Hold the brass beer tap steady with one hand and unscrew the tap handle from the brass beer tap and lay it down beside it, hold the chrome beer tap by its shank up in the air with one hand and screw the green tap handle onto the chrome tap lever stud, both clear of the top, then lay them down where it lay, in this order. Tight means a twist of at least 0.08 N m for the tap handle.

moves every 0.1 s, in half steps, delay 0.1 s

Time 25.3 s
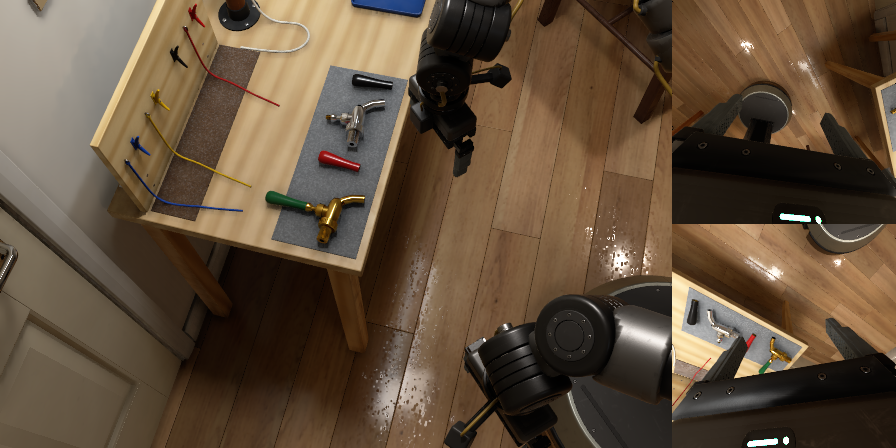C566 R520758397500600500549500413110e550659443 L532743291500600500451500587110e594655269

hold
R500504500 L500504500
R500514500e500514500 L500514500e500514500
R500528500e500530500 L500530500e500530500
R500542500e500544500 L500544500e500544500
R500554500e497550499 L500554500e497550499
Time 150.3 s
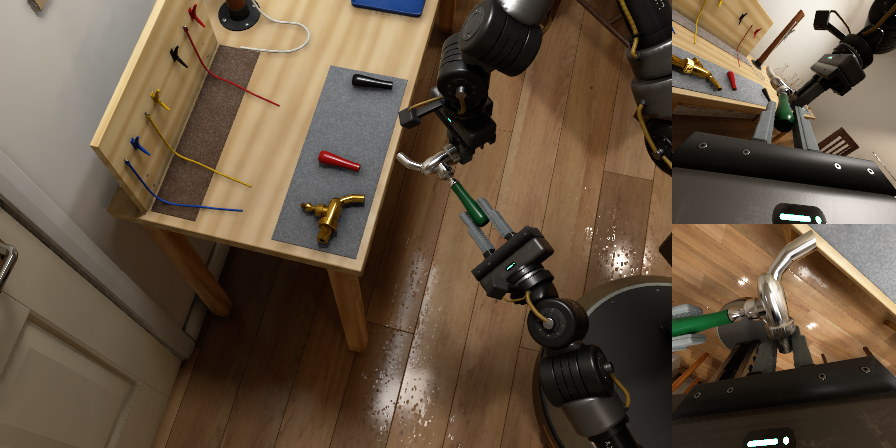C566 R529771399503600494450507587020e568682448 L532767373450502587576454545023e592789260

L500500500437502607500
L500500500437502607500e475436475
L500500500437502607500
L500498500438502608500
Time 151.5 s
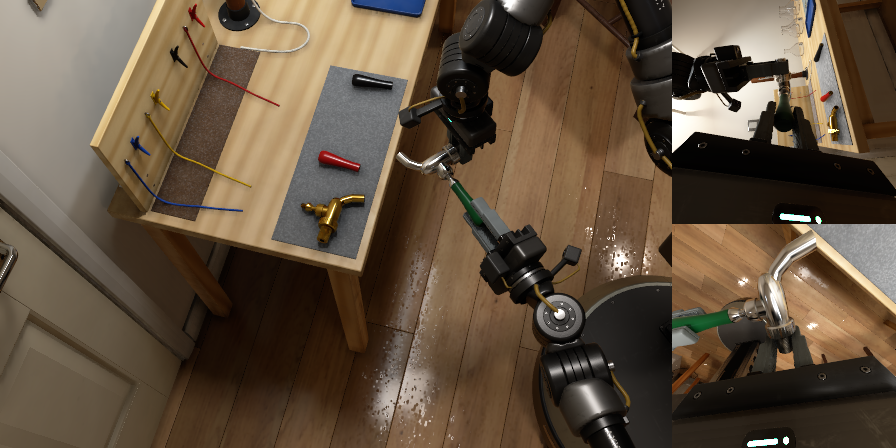C566 R529771399503600494451507587020e568682448 L532767373451503587463590476023e580752252

L501498502440502607500e493438524
Re498498501 L500498500439504606500e495448521
L500500500443504597500e498466513
L500502500449502587500e499494503
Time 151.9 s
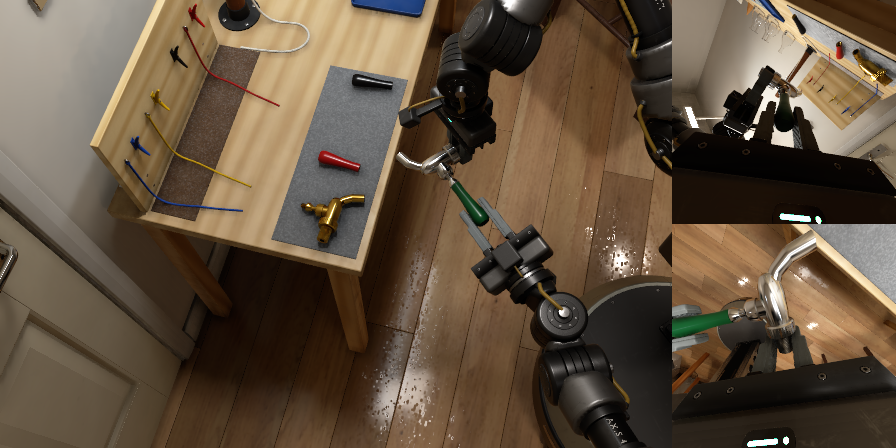C566 R529771399503600494450507587020e568682448 L532767373450502587417528452023e579740256

L500500500458502577500e499506498
L500498500462500568500e499506498
L500498500468500558500
L500498500472500549500e499494503
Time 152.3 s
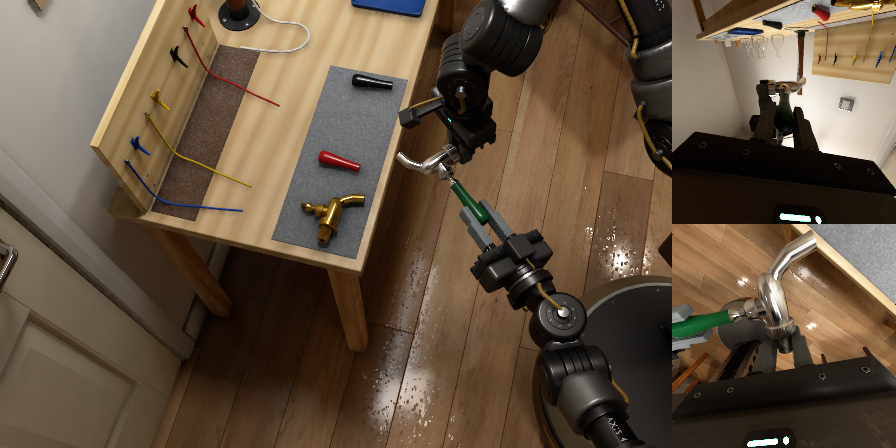C566 R529771399503600494450507586020e568682448 L532767373451502587417468454023e579740256

L500500500477500542500e501506502
L500500500482500535500
L500500500486500528500
L500498500487500523500
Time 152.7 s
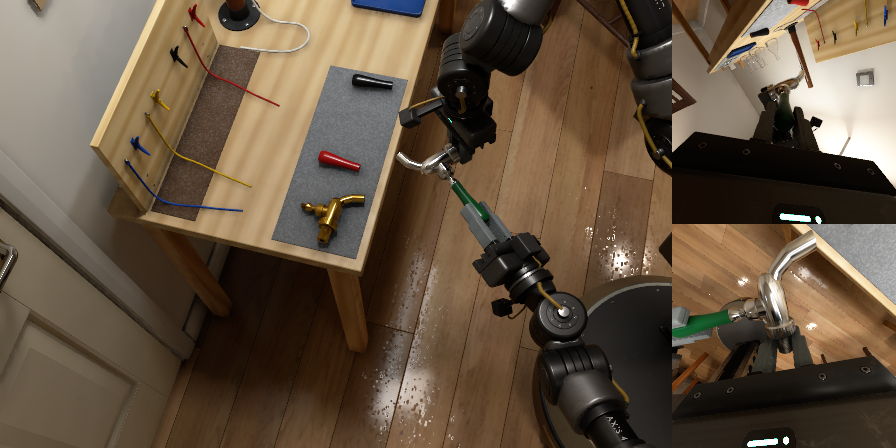C566 R529771399503600494450507586020e568682448 L532767373451503587431438463023e579739256

hold
hold
L500498500501498502500
hold
hold
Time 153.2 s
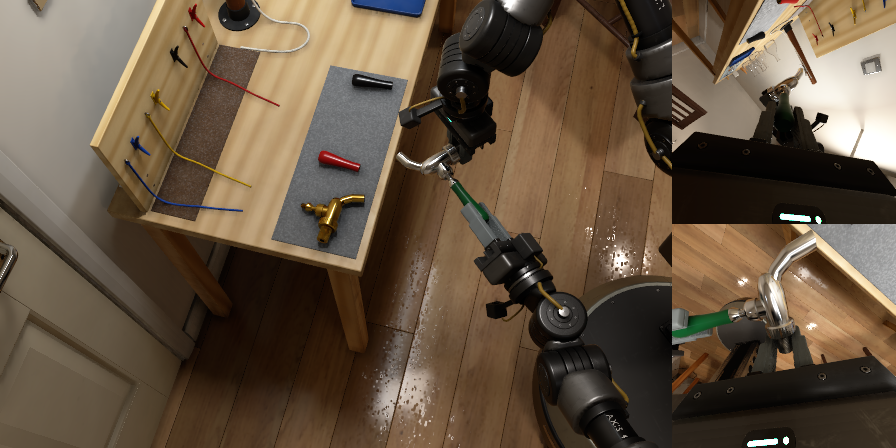C566 R529771399503600494450507586020e568682448 L532767373451503587438429467023e579738257

L500498500494500510500
L500498500490500519500
hold
L500500500498498508500
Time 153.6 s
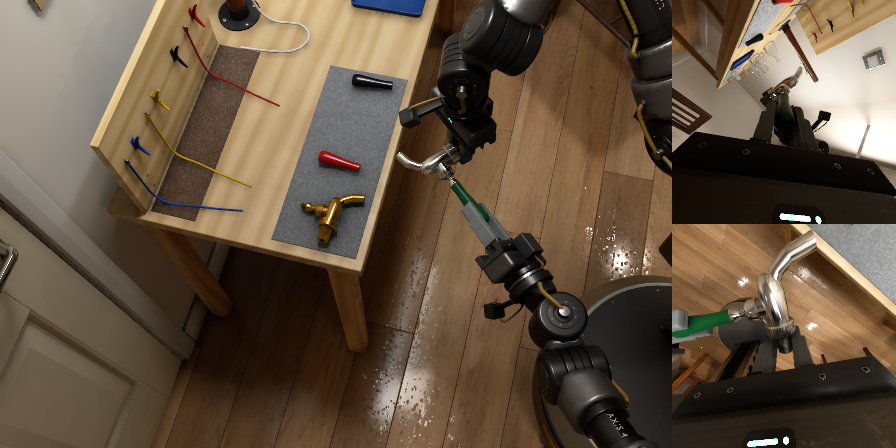C566 R529771399503600494450507586020e568682448 L532767373451503587443424470023e579737257

hold
hold
hold
L500498500494500510500
L502498499490500519500
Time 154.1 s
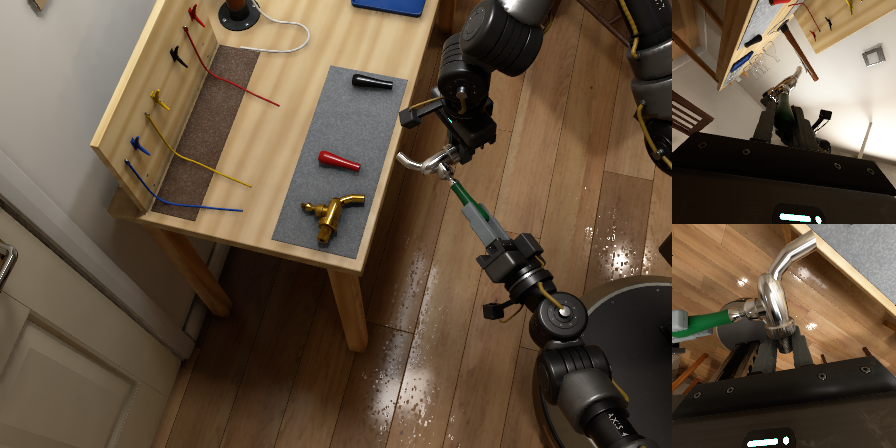C566 R529771399503600494450507586020e568682448 L532767373451503587444423470023e579737258

L502498499491500516500
hold
L500498500499500503500
hold
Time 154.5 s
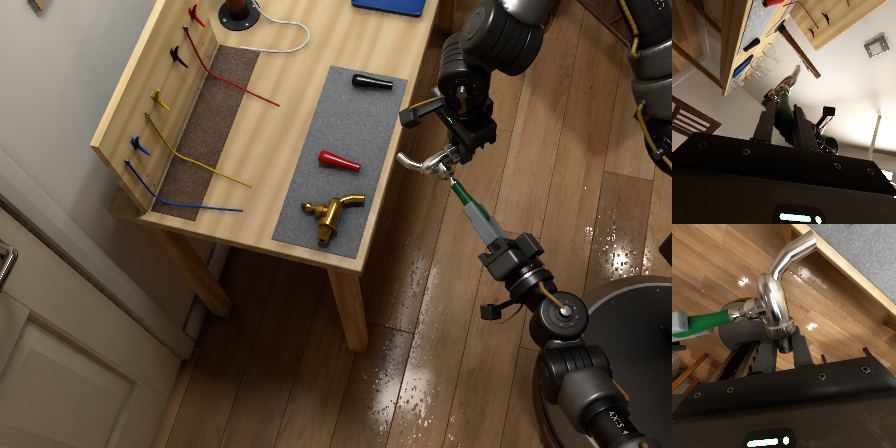C566 R529771399503600494450507586020e568682448 L532767373450503587451417475023e579735258

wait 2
L502500499501500502516
hold
L500500500
hold
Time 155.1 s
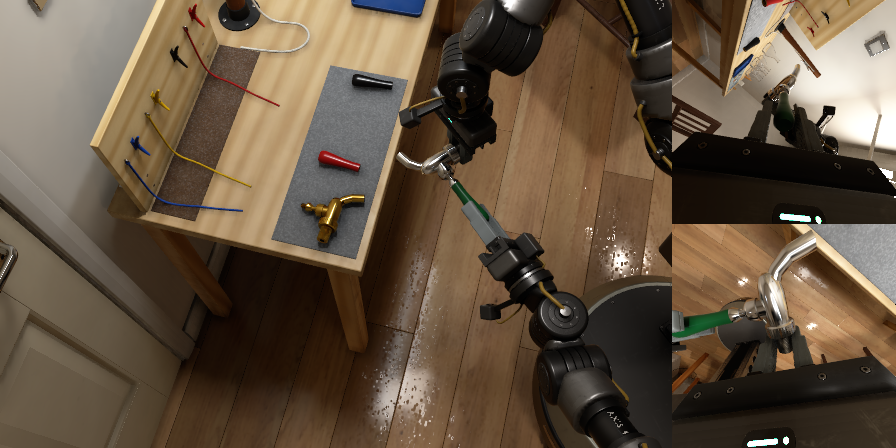C566 R529771399503600494450507587020e568682448 L532767373451502587451417475039e579735258

L506500494
L513498482
R497498499500504500500 L521498464
R494500501500510500500 L530498445
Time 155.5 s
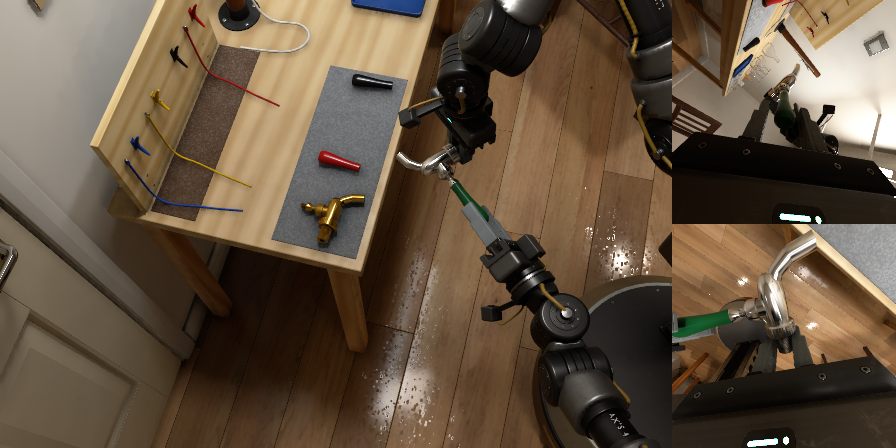C566 R529771399503600494450507587020e568682448 L533767372451502587451416474039e579735257

R486506508500522500500 L532498442
R476510515500534500500 L528498451e512488455
R468514522500544500500 L519498472
R463516524501552497500 L509498486
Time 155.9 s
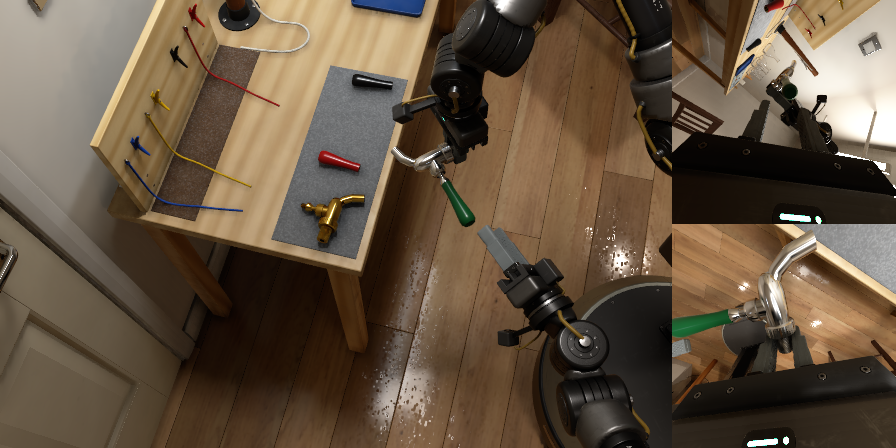C566 R527772400503600494463507592020e567683448 L538767362450502587451417474039e581734247

R461518525501554497500
R460518524502556499500
R460518524502556499500
R462516523502556499500
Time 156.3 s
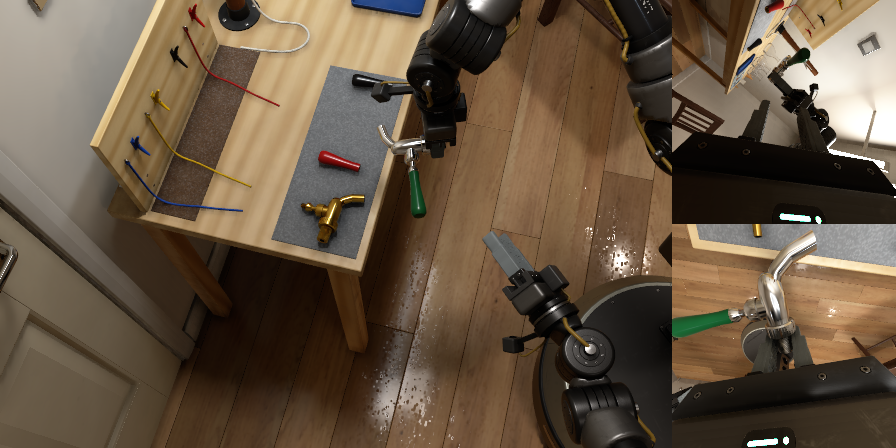C566 R519776405503600494498506600020e563686449 L539767360451502587451416475039e582733246

R460516524502556499500
R460518524500556500500 L500500500
R460518526500556500500
R461518525500556500500
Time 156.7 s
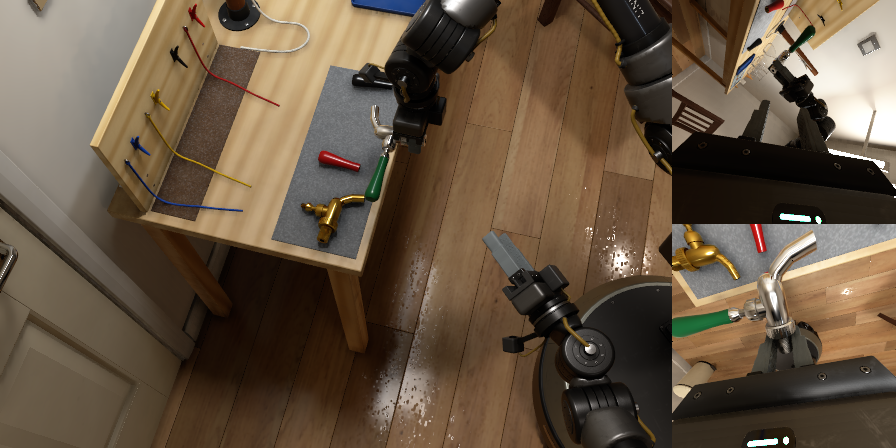C566 R511780410502600494536505593020e559690449 L539766360451502587451416474039e582733246

R461516525502556499500
R462516523501556497500
R460516524501554497500
R460518524502554499500
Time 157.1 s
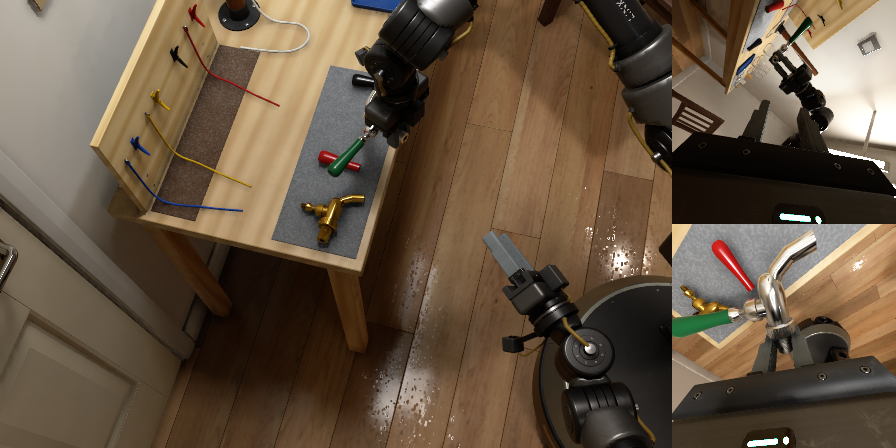C566 R504784415501600493568504573020e555694449 L539767360451502587451416474039e582733246

R460518524502556499500
R461518525500556500500
R461516525500556500500
R461516525502556499500
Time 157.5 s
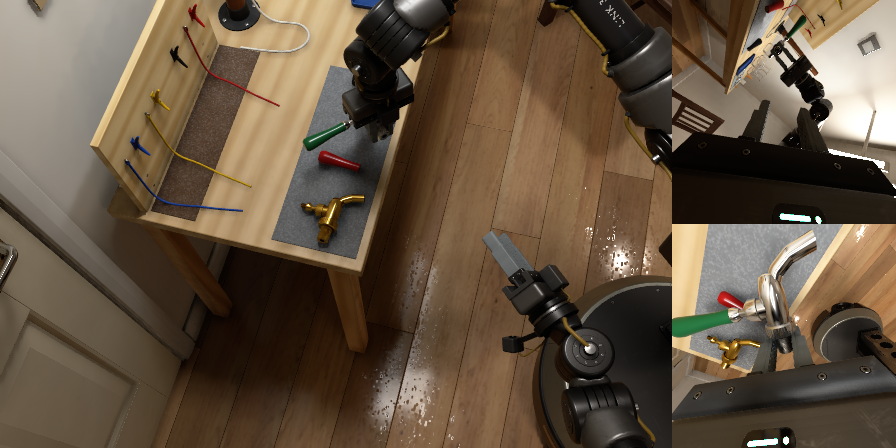C566 R496788420501600493590502543020e551698447 L539767360451502587451416474039e582733246

R460516524502556499500
R460518524501556497500
R464522522499552498500
R470530521500544500500
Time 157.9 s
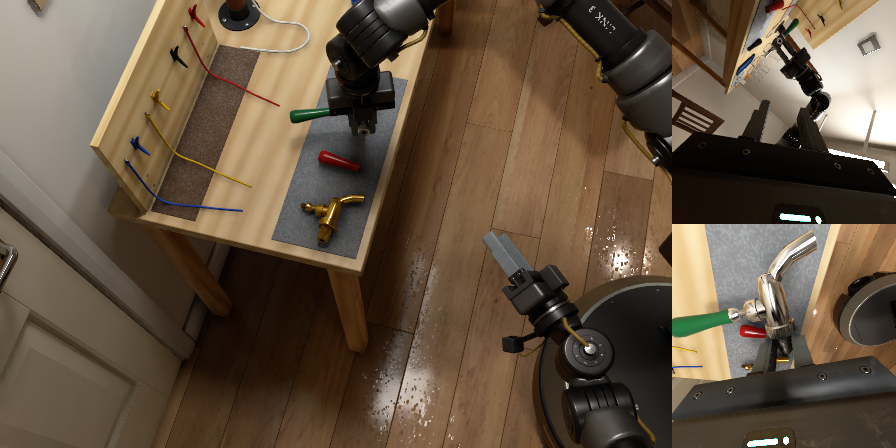C566 R488792425500600493600501506020e546702446 L539767360451502587451416474039e582733246

R476540515501532502500
R487552509500520500500
R495554503502510499500
R498550501
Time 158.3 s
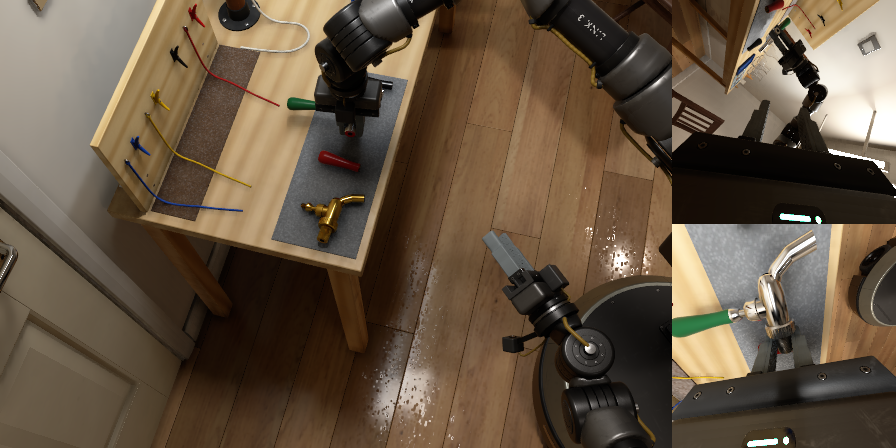C566 R483800428499600493598500482020e542708445 L539767360451502587451416475039e582733246

R500532500
R502518499
R502506499
hold
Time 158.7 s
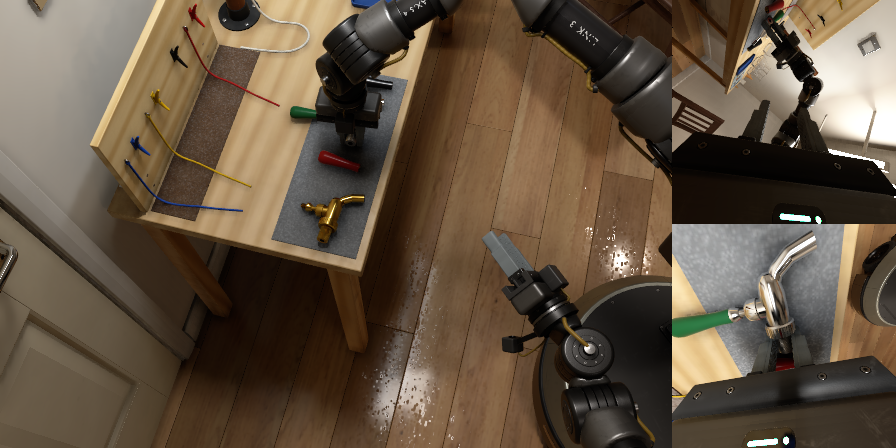C566 R483808428499600493598500480020e540712445 L539767360451502587451416475039e582733246

hold
R500502500500500500520
hold
hold
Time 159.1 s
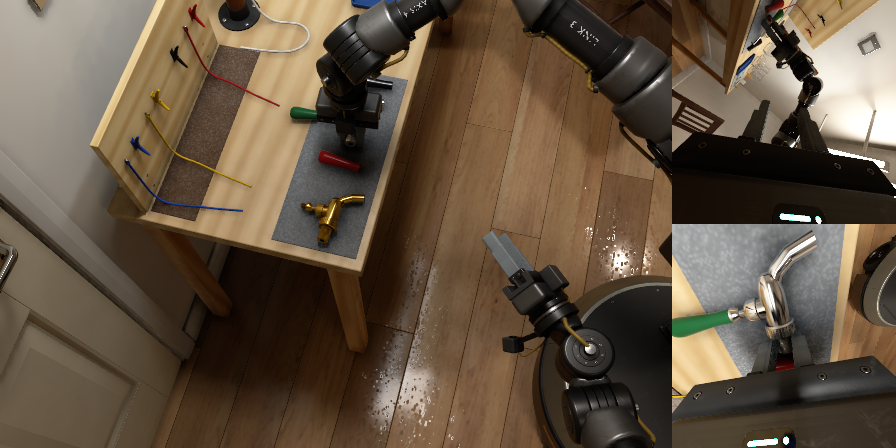C566 R483808428499600494598500480025e540712445 L539766360451502587451416474039e582733246

hold
R502496499
R503480501
R501460502
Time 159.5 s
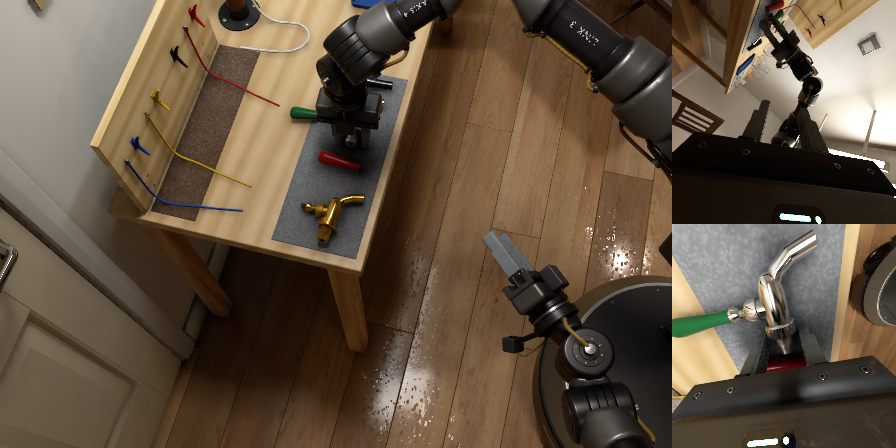C566 R483808428499600494598500480040e540712445 L539767360451502587451416474039e582733246

R500430504
R500408504
R501396506
R503398505
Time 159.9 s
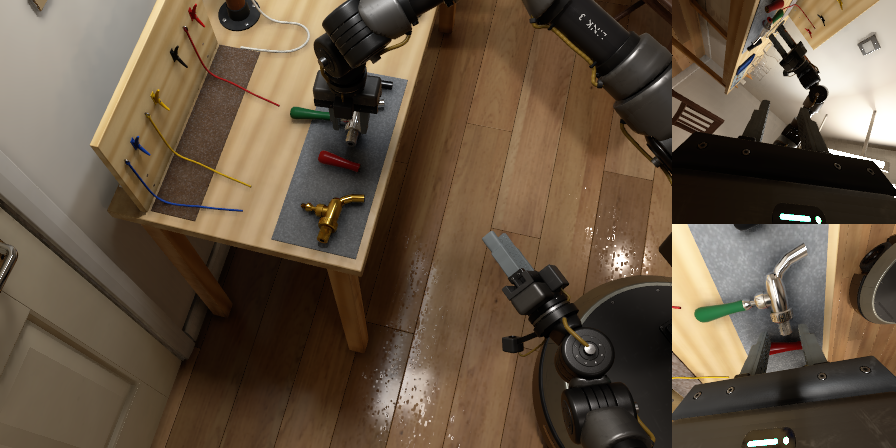C566 R483796429499600493598500480040e543706445 L539767360451502587451416474039e582733246

R503416505
R502440504
R501468502
hold
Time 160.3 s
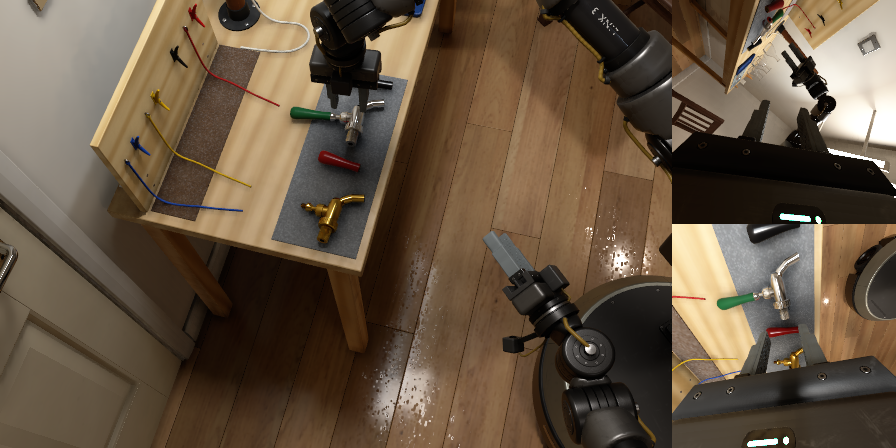C566 R483779430499600494598500480040e546697442 L539766360451502587451416474039e582733246

hold
R500500500
hold
hold
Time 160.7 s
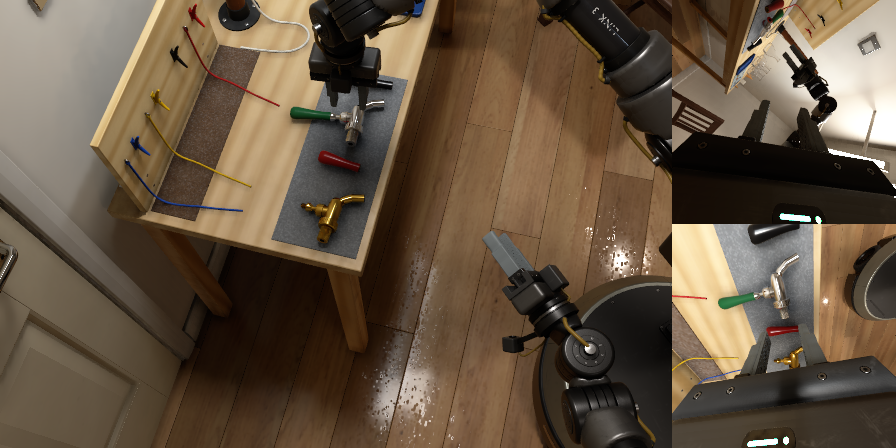C566 R483778430499600494598500480040e546696441 L539767360451502587451416474039e582733246

hold
hold
hold
hold
